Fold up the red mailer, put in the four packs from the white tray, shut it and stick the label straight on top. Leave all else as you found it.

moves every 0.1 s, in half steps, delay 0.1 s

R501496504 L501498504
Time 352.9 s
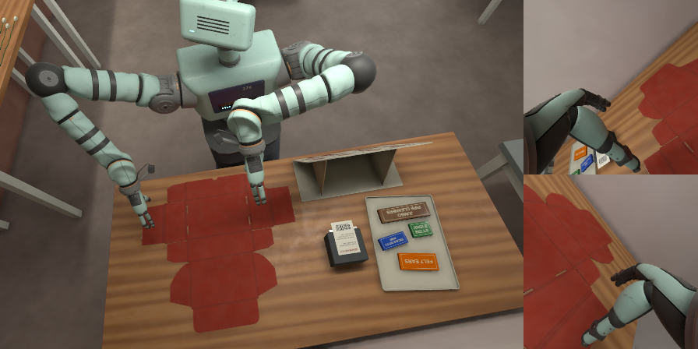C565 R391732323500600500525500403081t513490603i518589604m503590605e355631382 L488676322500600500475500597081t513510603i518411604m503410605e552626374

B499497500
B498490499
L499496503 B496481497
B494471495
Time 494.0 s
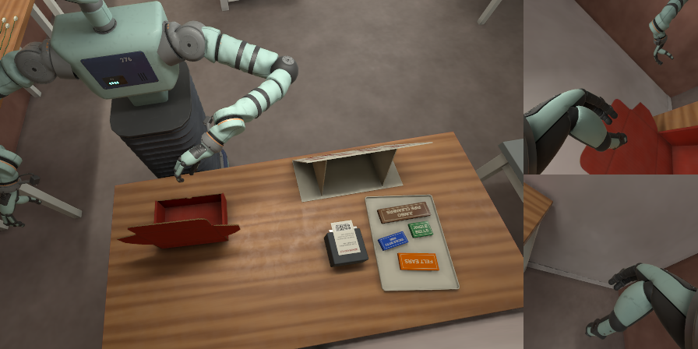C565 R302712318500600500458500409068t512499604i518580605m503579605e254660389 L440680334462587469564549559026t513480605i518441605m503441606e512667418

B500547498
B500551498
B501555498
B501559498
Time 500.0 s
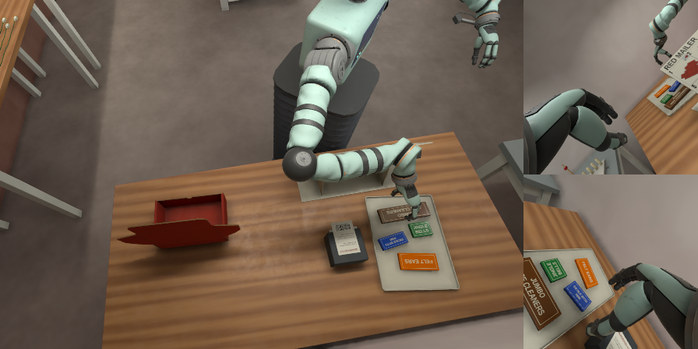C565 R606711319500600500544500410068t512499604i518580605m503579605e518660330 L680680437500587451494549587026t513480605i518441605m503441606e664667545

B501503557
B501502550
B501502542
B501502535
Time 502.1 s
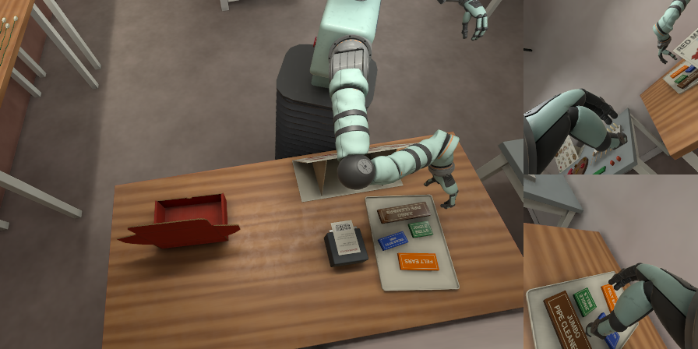C565 R633719328500600500546501411068t512499604i518580605m503579605e552661324 L683680467512587452473549583026t513480605i518441605m503441606e638667570

R461574458498540501500
R471586474500528500500
R482580491500516500500
R493568504
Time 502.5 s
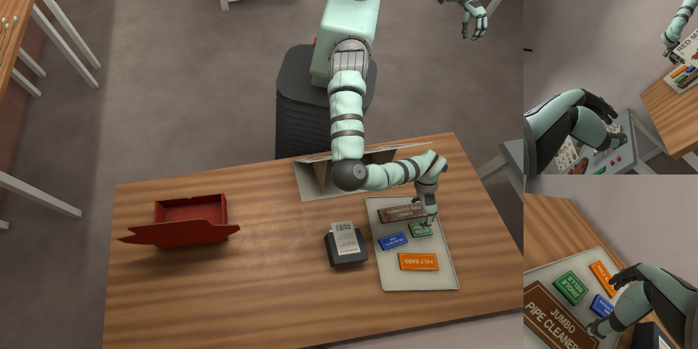C565 R625735318500600500518500402068t512499604i518580605m503579605e550669326 L683680467512587452473549583026t513480605i518441605m503441606e638667570

R495546506
R497524505
R499510504
hold
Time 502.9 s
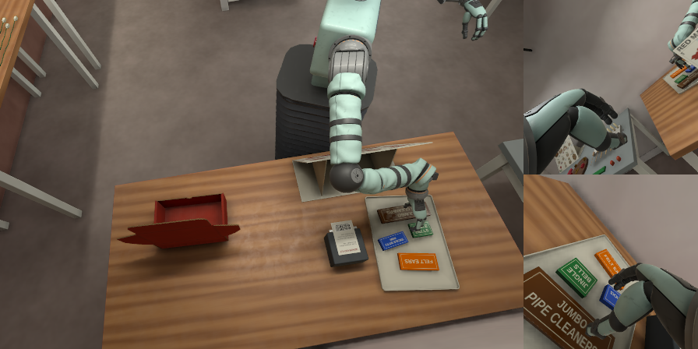C565 R624747319500600500515500401068t512499604i518580605m503579605e551677328 L683680467512587452473549583026t513480605i518441605m503441606e638667570

hold
R498496501
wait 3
R498494501
hold
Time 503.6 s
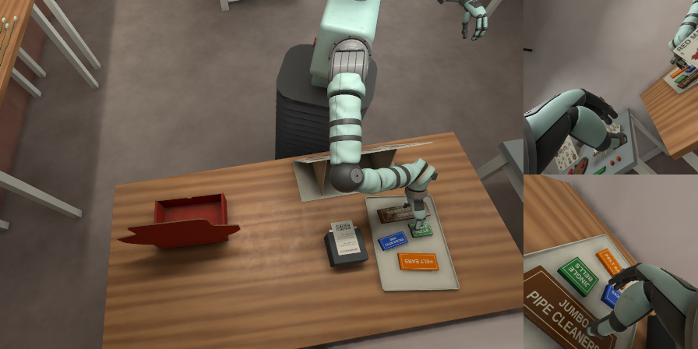C565 R624747319500600500515500401068t512499604i518580605m503579605e551677328 L683680467512587452473549583026t513480605i518441605m503441606e638667570

hold
hold
R498502507
R498508513
R496518522
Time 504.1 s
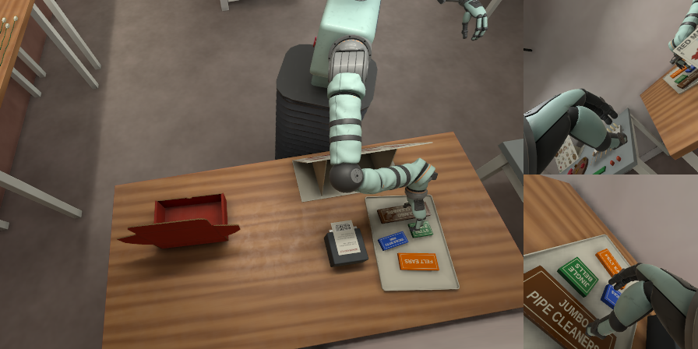C565 R624747319500600500515500401068t512499604i518580605m503579605e551677328 L683680467512587452473549583026t513480605i518441605m503441606e638667570

R495526531
R493532532
R493536525498502501500
R496534514
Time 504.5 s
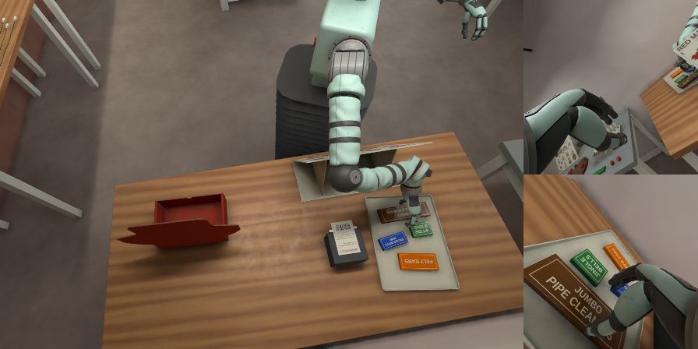C565 R623753325500600500515500401068t512499604i518580605m503579605e552683331 L683680467512587452473549583026t513480605i518441605m503441606e638667570

R498528507
R497520503
R498510501t500504500i500498500m500497500
R498502501t500506500i500492500m500495500
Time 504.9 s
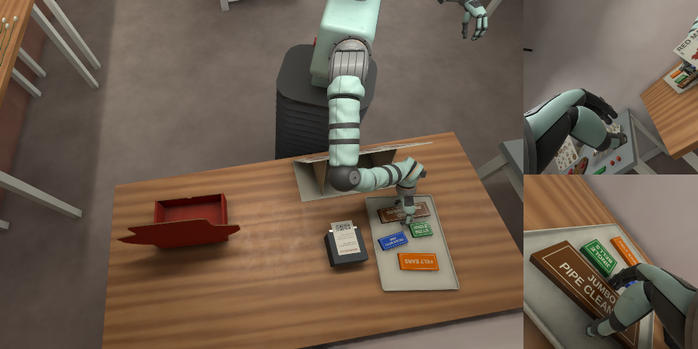C565 R623760327500600499514500401068t512499604i518580605m503579605e552688333 L683680467512587452473549583026t513480605i518441605m503441606e638667570

Rt500506500i500490500m500495500
R498498501t500506500i500496500m500495500
Rt500505500i500496500m500495500
Rt500502500i500499500m500499500
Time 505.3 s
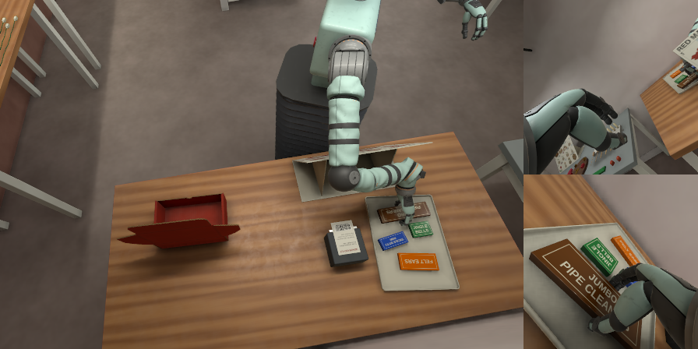C565 R623761327500600499514499401056t513505604i518572605m503574605e552688333 L683680467512587452473549583026t513480605i518441605m503441606e638667570

Rt500506500i500496500m500499500
Rt501510500i500493500m500498500
Rt501511500i500492500
Rt501511500i500491500m500496500
Rt501511499
hold
R498496501i500492499
R500480494
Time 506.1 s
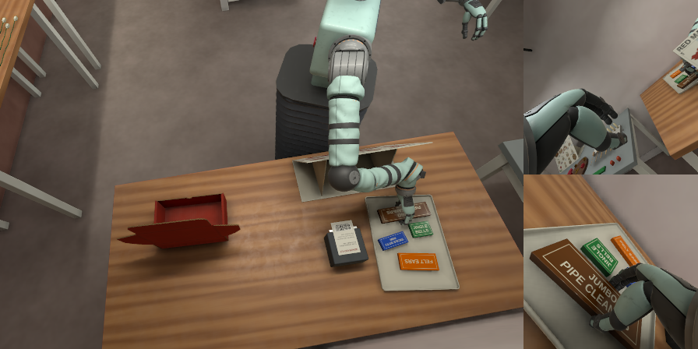C565 R623761327500600499514499401050t513508604i518571606m503572605e552688333 L683680467512587452473549583026t513480605i518441605m503441606e638667570

R503458482t500509500i500493500e499468484
R504432465t500508500i499494500m500498500e498446473
R506410452i499495500
R507394462i500494500
